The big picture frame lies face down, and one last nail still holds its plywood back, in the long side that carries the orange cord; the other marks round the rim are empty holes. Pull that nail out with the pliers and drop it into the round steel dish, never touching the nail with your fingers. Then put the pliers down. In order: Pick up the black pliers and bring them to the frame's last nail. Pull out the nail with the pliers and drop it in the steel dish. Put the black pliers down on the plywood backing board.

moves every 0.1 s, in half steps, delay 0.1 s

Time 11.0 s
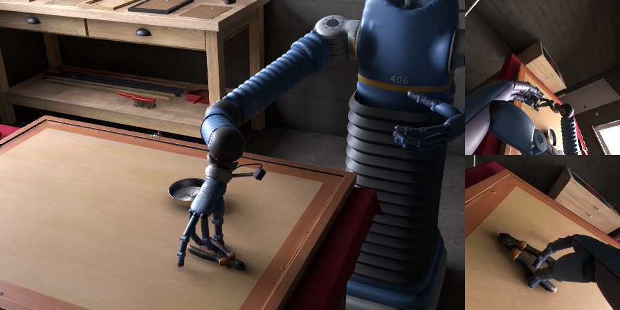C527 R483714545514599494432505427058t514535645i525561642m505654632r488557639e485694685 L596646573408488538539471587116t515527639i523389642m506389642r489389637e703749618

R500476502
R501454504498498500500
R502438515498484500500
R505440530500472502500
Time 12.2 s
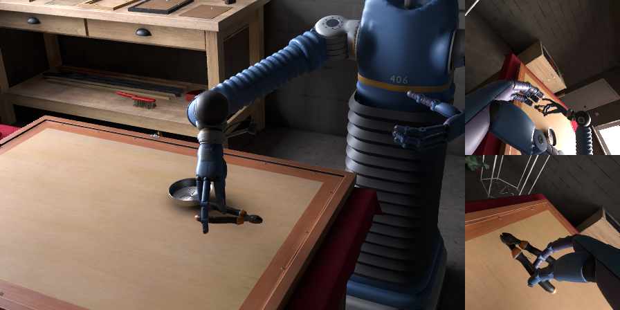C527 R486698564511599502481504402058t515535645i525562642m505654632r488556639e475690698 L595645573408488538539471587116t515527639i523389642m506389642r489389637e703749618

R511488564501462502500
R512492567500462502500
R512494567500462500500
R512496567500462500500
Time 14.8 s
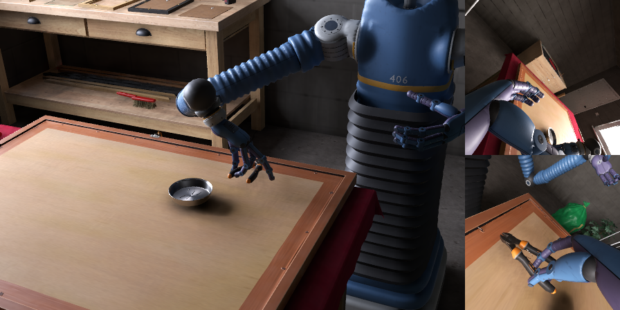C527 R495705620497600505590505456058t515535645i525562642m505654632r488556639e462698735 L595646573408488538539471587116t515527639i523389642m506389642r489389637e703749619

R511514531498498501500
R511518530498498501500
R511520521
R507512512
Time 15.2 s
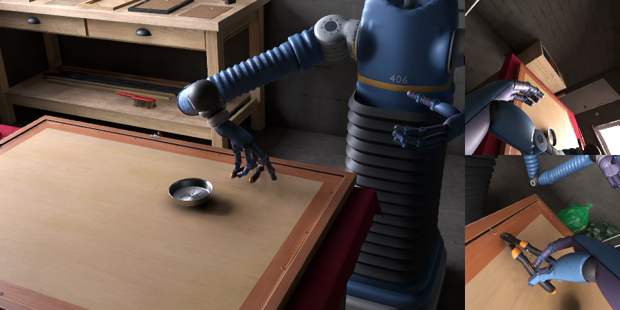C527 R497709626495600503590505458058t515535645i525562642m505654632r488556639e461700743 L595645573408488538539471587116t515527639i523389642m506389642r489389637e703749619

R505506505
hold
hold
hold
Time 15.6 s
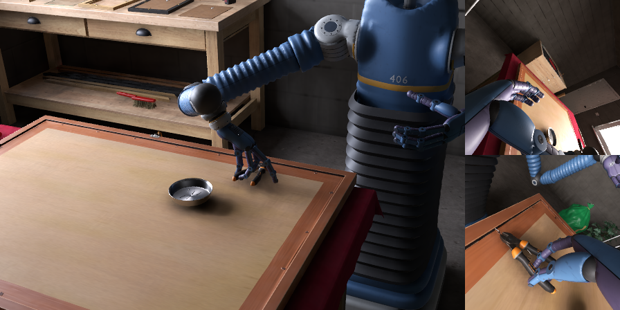C527 R497711627496600503590505458058t515535645i525562642m505654632r488556639e461701744 L595645573408488538539471587116t515527639i523389642m506389642r489389637e703749619

R503496505
R502496507
R504494509
R506494510
R506496510
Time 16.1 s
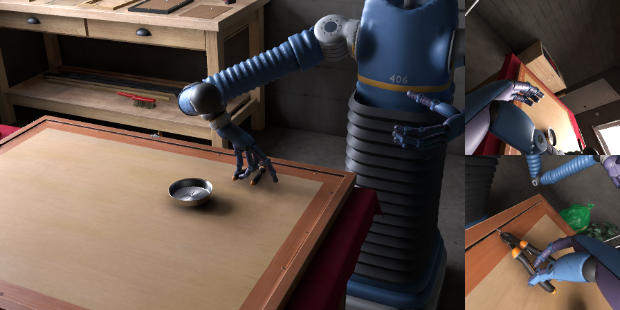C527 R497711628496600503590505458058t515535645i525562642m505654632r488556639e461701745 L595645573408488538539471587116t515527639i523389642m506389642r489389637e703749619

R506496508
R505498503504500499500
R502500500509500496500
R501502496512500495500
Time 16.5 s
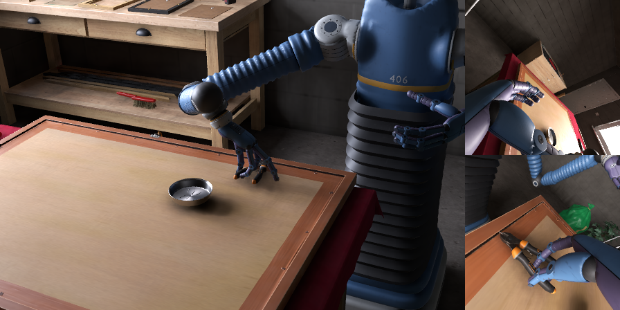C527 R498711629496600505591506458058t515535645i525562642m505654632r488556639e461701745 L595645573408488538539471587116t515527639i523389642m506389642r489389637e703749619

R501502496512500495500
R500502498509500496500
R500500498507500496500
hold
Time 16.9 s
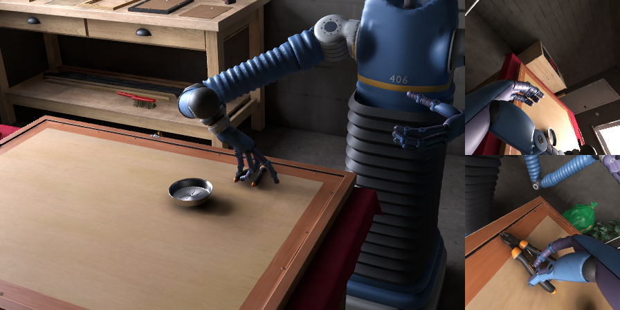C527 R498713629499599512591506458058t515535645i525562642m505654632r488556639e462701742 L595646573408488538539470587116t515527639i523389642m506389642r489389637e703749619

hold
hold
Rt499494500i498501500r500507500
Rt500472499i496502500r500508500
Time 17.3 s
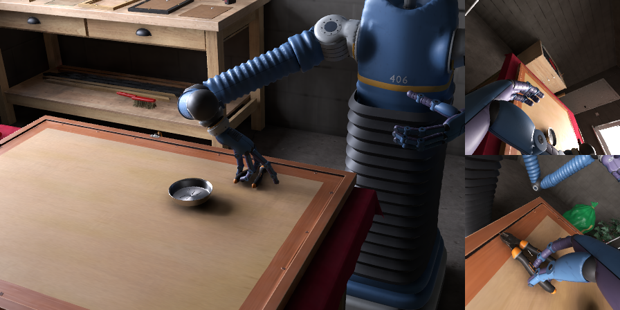C527 R498713629501599514591505458058t515535645i524562642m505654632r488557639e462701742 L595645573408488538539471587116t515527639i523389642m506389642r489389637e703749619

Rt503471499r500507499
R502498500t503473498r500506500
R502498500t499487498i501500500r501501500
Rt497500499i502499500r501500500
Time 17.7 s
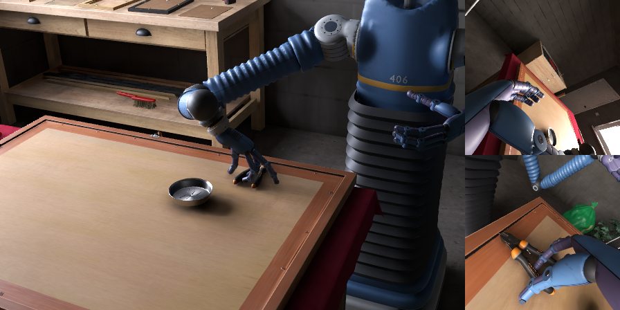C527 R498713629501599514591505458091t517503644i521564642m505654632r488566638e462701741 L595645573408488538539471587116t515527639i523389642m506389642r489389637e703749619

Rt498506500r501498499
Rt500508501
hold
Rt500503500
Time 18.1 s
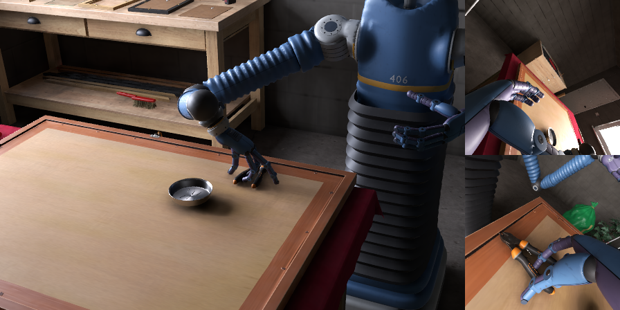C527 R498713629501599514591505458084t515509644i523563642m505654632r489564637e462701741 L595645573408488538539471587116t515527639i523389642m506389642r489389637e703749619

hold
hold
hold
R502484500 Lt500497501i500504500m500503500r500503500
R502472500 Lt500496502i500505500m500505500r500505500
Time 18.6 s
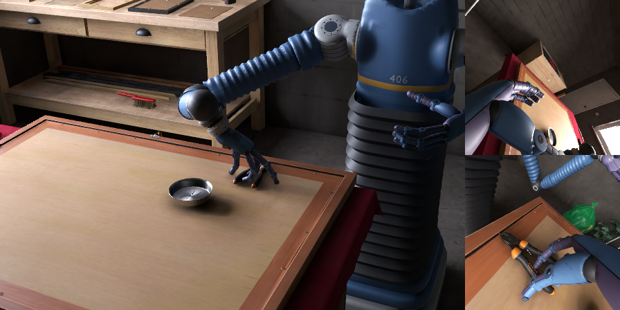C527 R498713629501599514591505458081t515512644i523563642m505654632r489564637e462701741 L595645573408488538539471587116t515527639i523389642m506389642r489389637e703749619

R504466501e497486489 Li500505500m500505500r500505500
R504470501 Lt500496501i500505500m500505500r500505500
R501480502 Lt500495501i500505500m500505500r500505500
Lt500494501i500505500m500505500r500505500
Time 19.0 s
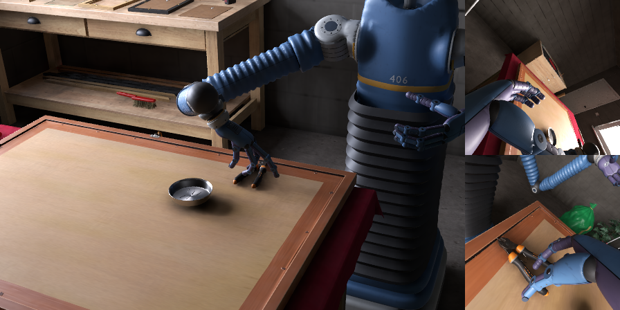C527 R498707629501599514591505459081t515512644i523563642m505654632r489564637e461699740 L595645573408488538539471587110t515521641i523396642m506396642r490395637e703749618

Lt500494500i500505500m500505500r500505500
Lt500495500i500505500m500505500r500505500
Lt500496500i500505500m500505500r500505500
Lt499497503i500505500m500505500r500505500
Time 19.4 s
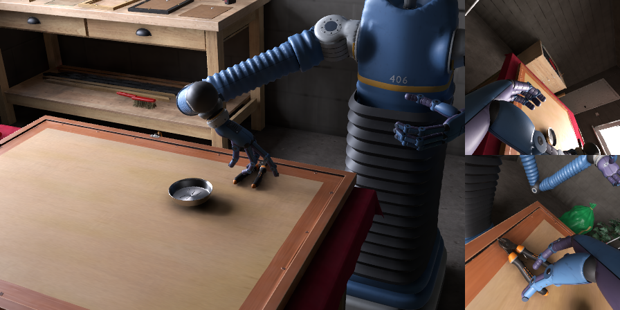C527 R498707629501599514591505458081t515512644i523563642m505654632r489564637e461699740 L595645573408488538539471587095t515513641i523403642m506403642r490402637e703749618

Lt500495500i500505500m500505500r500505500
L506494501t500498500i500505500m500505500r500505500
Lt500497498i500505500m500505500r500505500
Lt500498499i500505500m500505500r500505500
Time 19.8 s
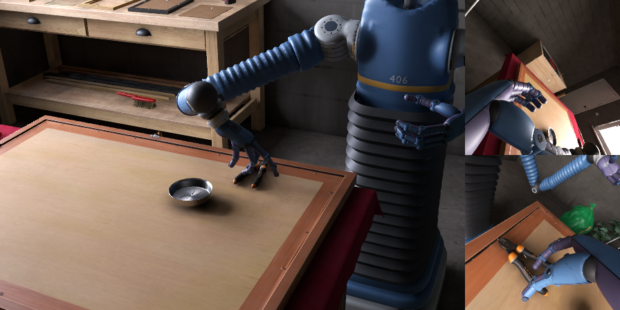C527 R498707629501599514591505458081t515512644i523563642m505654632r489564637e461699740 L596645573408488538539471587085t515510642i523410642m506409642r490409637e703749618

Li500505500m500505500r500505500
Li500505500m500505500r500505500
Lt500495498i500505500m500505500r500505500
Lt500497500i500505500m500505500r500505500
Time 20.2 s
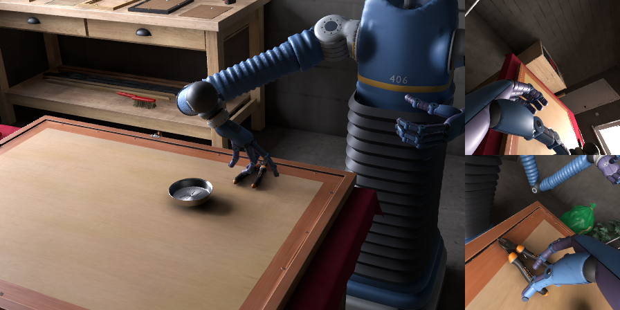C527 R498707629501599514591505458081t515512644i523563642m505654632r489564637e461699740 L596645573408488538539471587077t515507642i523416642m506415642r490415637e703749618

L503496503t500496500i500505500m500505500r500505500
Lt500495501i500505500m500505500r500505500
Li500505500m500505500r500505500
Lt500495501i500505500m500505500r500505500
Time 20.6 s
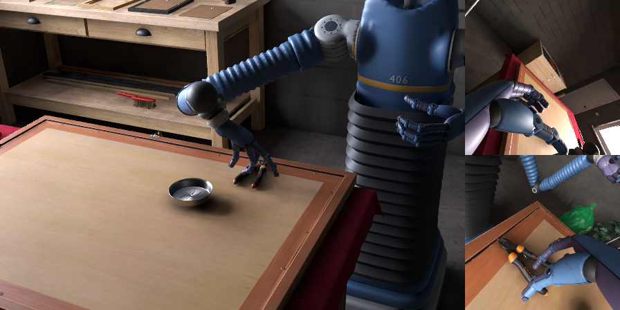C527 R498707629501599514591505458081t515512644i523563642m505654632r489564637e461699740 L596645574408488538539471587066t515502642i523421642m506421642r490420637e703749618

Lt500495501i500505500m500505500r500505500
R504496501t500489499i500518500m501445514r500517500 L501496502498500500500t500495501i500505500m500505500r500505500
R506496499t500485498i500522500m501437512 L499496506491502496500t499495501i500505500m500505500r500505500
R510496500t500484498i500522500m501451504r500521500 L493496513484504490500t499495500i500505500m500505500r500505500
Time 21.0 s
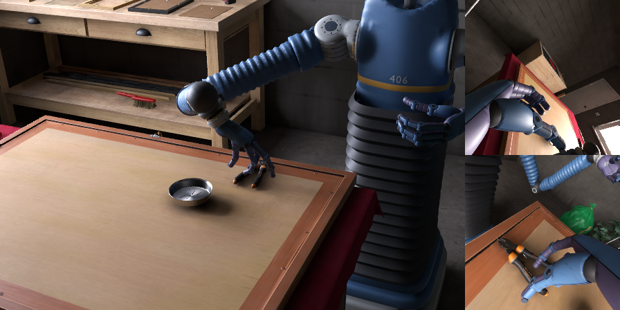C527 R498707629501599514591505458076t515507644i523572643m506624644r489572638e461699740 L595645574408489538539471587054t515497643i523428642m506427642r490426637e703749618

R515494499500502498500t500491498m500481496r500513500 L487496518475504484500t500496500i500505500m500505500r500505500
R518496500501502496500m500494498 L482496522470504480500t500496500i500505500m500505500r500505500
R520496501501502496500 L479500526468506480500t500495500i500505500m500505500r500505500
R521496499501502496500 L479504526468506480500t500495500i500505500m500505500r500505500
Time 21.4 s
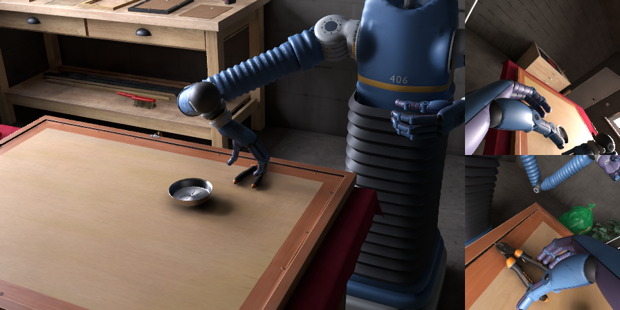C527 R501707629503599514590504458079t515495642i523588643m506590642r489589638e462699740 L592646578409508541540483590042t515491644i523434642m506433642r490433637e706743613

R521496499501502496500 L481506526468506480500t500495500i500505500m500505500r500505500
R520496501499502496500 L479510528468506480500t500495500i500505500m500505500r500505500
R518496502 L476512531468506480500t500495500i500505500m500505500r500505500
R514498501500502498500 L476514531466506479500t500495500i500505500m500505500r500505500
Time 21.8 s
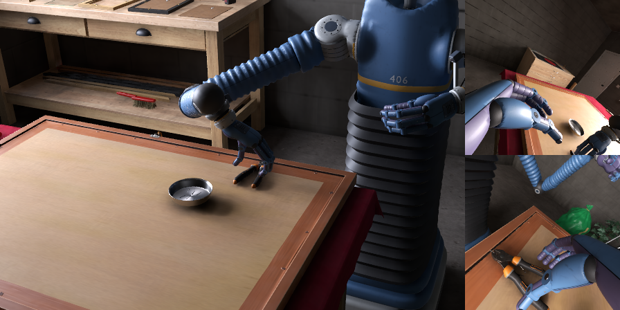C527 R505707629506599514590501456078t515495642i523588643m506589642r489589638e462701739 L587650583414531541542499591028t515483644i523440642m506440642r490439637e708736607

R510502500 L475518533468506480500t500495500i500505500m500505500r500505500
R506508499 L475522533468506480500t500495500i500505500m500505500r500505500
R504512501 L473524535467506482500t500495500i500505500m500505500r500505500
R502514500 L473526535468506480500t500495500i500505500m500505500r500505500
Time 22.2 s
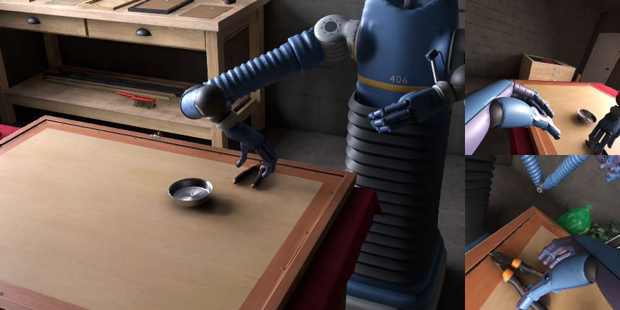C527 R506709628507599515590501456078t515495642i523588643m506589642r489589638e462701739 L581656590422552534547514587016t515477644i523446642m506446642r490445637e709730603

R502514500 L473530536468506480500t500495500i500505500m500505500r500505500
R502512500 L473530536468506480500t500495500i500505500m500505500r500505500
R501508502 L470534538468506480500t500496500i500505500m500505500r500505500
R501504502 L470536540468506480500t500496500
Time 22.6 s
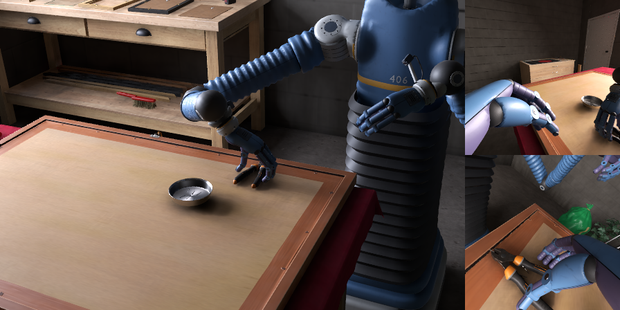C527 R506713628507599515590501456078t515495642i523588643m506589642r489589638e463703740 L575664597432570523554526580004t515471644i523453642m506452642r490452638e708725600

R502502500 L470538540468506480500t500496499
L470542540468506480500
R504498501 L467550541468506480500t500496499
L467560541468506480500t500495500
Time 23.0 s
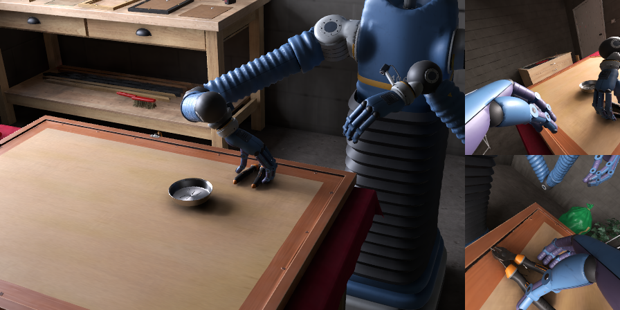C527 R506713629507599515590501456078t515495642i523588643m506589642r489589638e463703741 L569674604445583507562535570000t515467644i523455643m506455642r490454637e703721597

L467572543467506482500t500497500i500502499m500501499
L467584543469506482500t500496500i499503498
L467592543470506480500
L470588540472506481500
